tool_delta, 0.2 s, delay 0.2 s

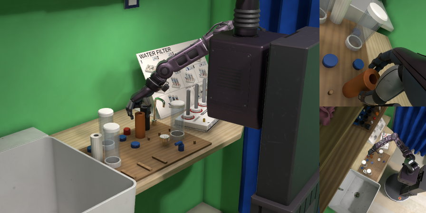R -77 634 1535, 0 100 -1, -99 0 -13, 45, tips 13 11 104, 20 69 106, 6 69 105, -8 34 56, -18 33 50. Base. Camera 733, 0 36 93, 100 0 0

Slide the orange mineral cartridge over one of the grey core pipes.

R500500500500500500487t500506500i500492500m500492500r500500500l500500499
